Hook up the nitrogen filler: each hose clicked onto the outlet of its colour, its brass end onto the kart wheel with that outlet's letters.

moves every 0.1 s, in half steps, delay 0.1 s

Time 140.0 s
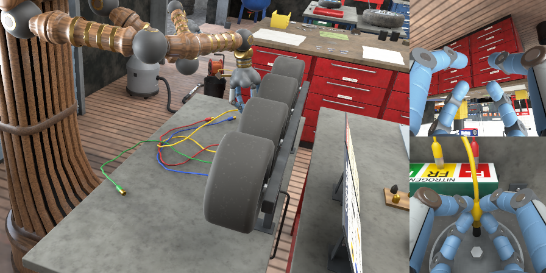C528 R558654602520598494588485544018t500479675i519498674m502517674r481496675e463581540 L501645795544577545410539522047t500534679i533500678m500467679r467500678e491633671

hold
hold
R505498493
R501498494
R497500495
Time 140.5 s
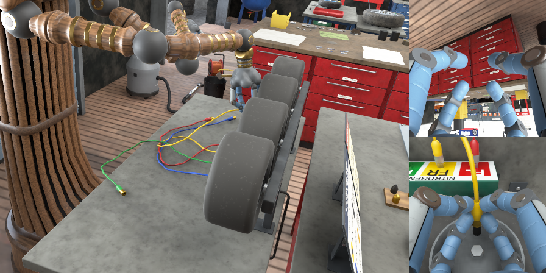C528 R558654602521598494588484544018t500480674i519498674m502517674r481496675e463581540 L501645795544577545410539522047t500534679i533500678m500467679r467500678e491633671

R494500497
R494498497
hold
Rt500522486m498465472r536502471
hold
Rt500517490i474500482m499472480r528502480
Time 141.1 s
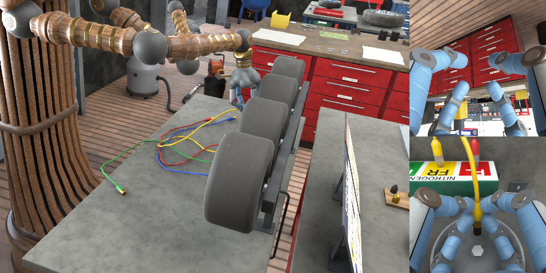C528 R558654602522597493588483544018t500481674i518499674m502518675r481497675e463581539 L501645795544577545410539522047t500534679i533500678m500467679r467500678e491632671

Rt500506497i490500495m500490494r510501494
R498500498t500499500i501500500m500501500r499500500
Rt500499500m500501500
Rt500498500i501500500m500502500r497500501
Rt500498500i501500500m500503500r497500500
Rt500496500i503500500m500504500r495500500
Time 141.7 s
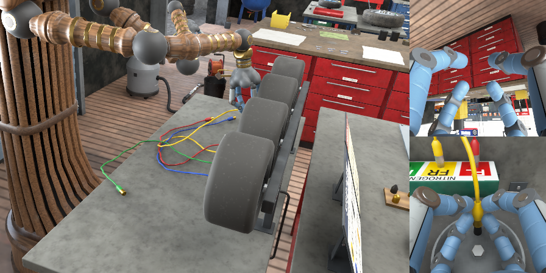C528 R558654602521597493588484544022t500479674i521500674m502520675r480497675e463581539 L501645795544577545410539522047t500534679i533500678m500467679r467500678e491632671

Rm499504500
Ri503499499
Rt500501499m500501500r499500500
Rt500499501i503500501m500505501r495501501
Rt500495503i506501504m499507503r493502503
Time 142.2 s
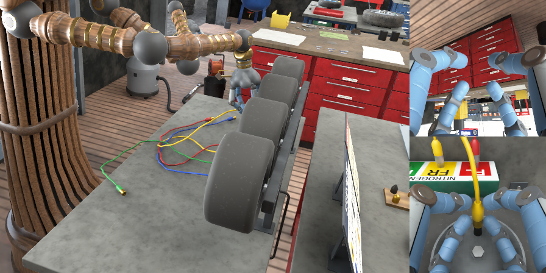C528 R558654602521597493588484544029t500475674i524499674m501524675r476497675e463581539 L501645795544577545410539522047t500534679i533500678m500467679r467500678e491632671

Rt500494504i506501504m499507503r493502503
Rm499506503r493502503
Rt500498501m499505502
R496492497m499505501r495502501
R488478500
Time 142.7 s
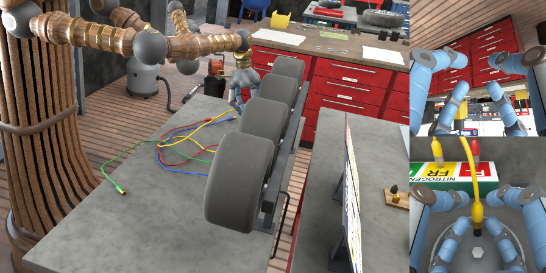C528 R557654602522597493588483544042t500469678i530500678m500531678r469499678e462581539 L501645795544577545410539522047t500534679i533500678m500467679r467500678e491632671

R477460506i501500500e499476494
R455446512501502494500
R434442519502506488500t500499500m500499500r500499500
R416452517503508484500t500498501i502500501m500499500
R403466511503508482500t500498501e475484437
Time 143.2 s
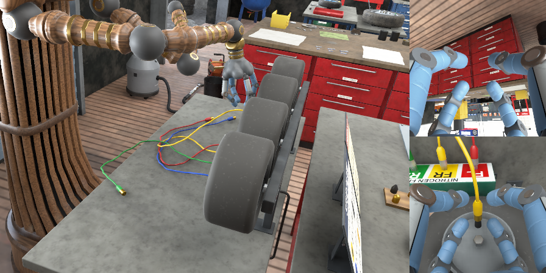C528 R549644605526596493588479542046t500469678i531500678m500534679r465500679e460575532 L501645795544577545410539522047t500534679i533500678m500467679r467500678e492633671

R402482480503508482500t500498501i502500501r501500500e465488423 Le495500493
R408492447503508484500e453496408
R418500422503510484500e444506403
R430496412503510484500e438504404
R435502407502510486500e435506411
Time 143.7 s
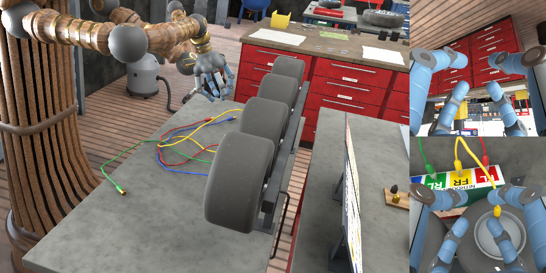C528 R525639597543590493586462534047t500467679i533500679m500533679r466500679e449572509 L501645795544577545410539522047t500534679i533500678m500467679r467500678e491633671

R440502406502512486500e428512412
R442504404500512486500e425512420
R444504405500512486500e419512420
R446504405502512488500e415512428
R446500405502512488500e409508431 Le497498491
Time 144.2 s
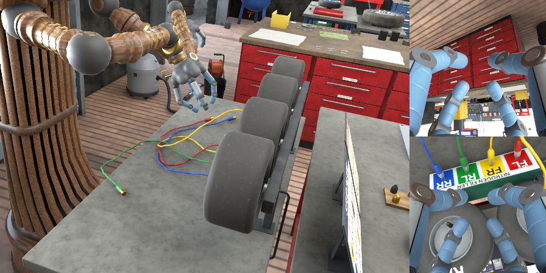C528 R508640569556582489582448524047t500467679i533500679m500533679r467500679e423574480 L501645795544577545410539522047t500534679i533500678m500467679r467500678e491632671

R442506404500512490500e404514434
R444504405499512492500e403512442
R446502405499512492500e398508447
R445502407501514494500e397504453
R445502407501514496500e397502461
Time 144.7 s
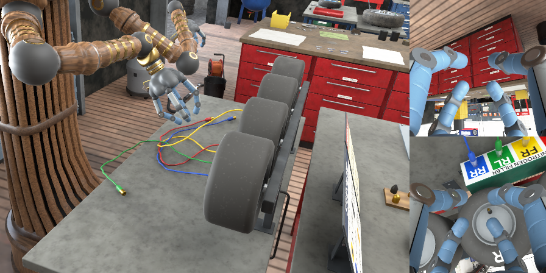C528 R495640545561577484579441515047t500467679i533500679m500533679r467500679e400577467 L501645794544577545410539522047t500534679i533500678m500467679r467500678e491633671

R445502407498514498500e394504467
R445502407498514498500e397500474
R447502407498514500500e398494480
R448504405496514501500e403492487
R447502407495514503500e408486492
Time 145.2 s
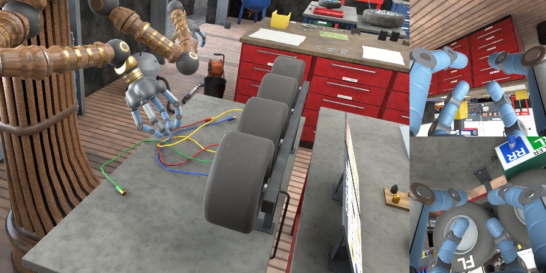C528 R480641519561576476579438505047t500467679i533500679m500533679r467500679e369577458 L501645794544577545410539522047t500534679i533500678m500467679r467500678e491633671

R447502407495514503500e409482496
R447502407497514504500e414482503
R445502407495514505500e420484506
R447500409495514505500e429480510
R447500409495514507500e433478510
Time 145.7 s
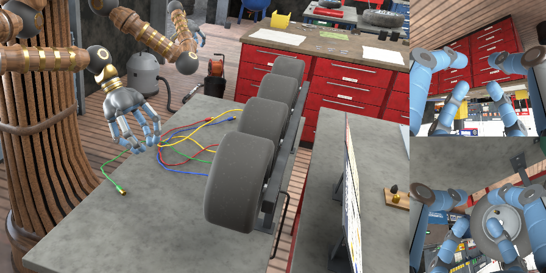C528 R466642493555576466581441497047t500467679i533500679m500533679r467500679e343572458 L501645794544577545410539522047t500534679i533500678m500467679r467500678e491633671

R447502407495514507500e441478514
R449502410495514507500e445478513
R450500414495512507500e453480514
R455500421493512507500e466480510
R459502432495510507500e476484510
